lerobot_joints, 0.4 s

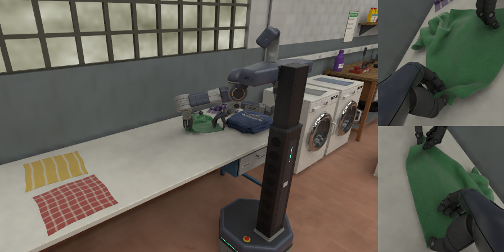R joints 50 26 -91 100 14 -62 20, 449 -36 817, 3 2 -100, 88 47 3, 52, tips 14 13 124, 21 80 126, 4 80 125, -13 81 122, -28 83 110. L joints 49 75 -114 79 92 -26 -19, 541 172 828, 2 -2 -100, -71 71 -3, 1, tips 17 -43 122, 21 -60 125, 4 -58 125, -13 -54 121, -28 -56 109. Torso joints 608. Base. Camera -828 1268 1611, 72 -57 -40, -62 -78 0
{"right_j1.pos": 49.7, "right_j2.pos": 25.9, "right_j3.pos": -91.0, "right_j4.pos": 100.1, "right_j5.pos": 13.9, "right_j6.pos": -61.7, "right_j7.pos": 19.8, "right_grip.pos": 54, "right_thumb_x.pos": 14.2, "right_thumb_y.pos": 13.2, "right_thumb_z.pos": 124.2, "right_index_x.pos": 21.0, "right_index_y.pos": 79.7, "right_index_z.pos": 125.8, "right_middle_x.pos": 4.0, "right_middle_y.pos": 80.1, "right_middle_z.pos": 125.3, "right_ring_x.pos": -12.6, "right_ring_y.pos": 81.0, "right_ring_z.pos": 121.8, "right_little_x.pos": -27.7, "right_little_y.pos": 83.3, "right_little_z.pos": 109.5, "left_j1.pos": 49.0, "left_j2.pos": 75.4, "left_j3.pos": -114.4, "left_j4.pos": 79.3, "left_j5.pos": 91.6, "left_j6.pos": -26.1, "left_j7.pos": -18.5, "left_grip.pos": 1, "left_thumb_x.pos": 16.9, "left_thumb_y.pos": -43.1, "left_thumb_z.pos": 121.9, "left_index_x.pos": 21.2, "left_index_y.pos": -59.6, "left_index_z.pos": 125.2, "left_middle_x.pos": 4.1, "left_middle_y.pos": -58.3, "left_middle_z.pos": 124.5, "left_ring_x.pos": -12.7, "left_ring_y.pos": -54.3, "left_ring_z.pos": 121.4, "left_little_x.pos": -28.0, "left_little_y.pos": -55.8, "left_little_z.pos": 109.3, "t1.pos": 608.1, "forward.pos": 0.0, "left.pos": 0.0, "turn_left.pos": 0.0}

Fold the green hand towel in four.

{"right_j1.pos": 49.3, "right_j2.pos": 25.9, "right_j3.pos": -90.7, "right_j4.pos": 99.7, "right_j5.pos": 13.9, "right_j6.pos": -61.5, "right_j7.pos": 19.9, "right_grip.pos": 35, "right_thumb_x.pos": 15.4, "right_thumb_y.pos": 27.5, "right_thumb_z.pos": 123.2, "right_index_x.pos": 21.0, "right_index_y.pos": 72.4, "right_index_z.pos": 124.8, "right_middle_x.pos": 4.0, "right_middle_y.pos": 76.2, "right_middle_z.pos": 124.8, "right_ring_x.pos": -12.6, "right_ring_y.pos": 74.0, "right_ring_z.pos": 121.8, "right_little_x.pos": -27.7, "right_little_y.pos": 76.3, "right_little_z.pos": 109.5, "left_j1.pos": 49.0, "left_j2.pos": 75.4, "left_j3.pos": -114.3, "left_j4.pos": 79.2, "left_j5.pos": 91.7, "left_j6.pos": -26.2, "left_j7.pos": -18.5, "left_grip.pos": 0, "left_thumb_x.pos": 19.8, "left_thumb_y.pos": -69.2, "left_thumb_z.pos": 107.8, "left_index_x.pos": 19.8, "left_index_y.pos": -42.0, "left_index_z.pos": 117.6, "left_middle_x.pos": 4.5, "left_middle_y.pos": -49.8, "left_middle_z.pos": 120.6, "left_ring_x.pos": -12.7, "left_ring_y.pos": -54.7, "left_ring_z.pos": 121.3, "left_little_x.pos": -27.9, "left_little_y.pos": -55.8, "left_little_z.pos": 109.3, "t1.pos": 607.9, "forward.pos": 0.0, "left.pos": -0.1, "turn_left.pos": 0.0}
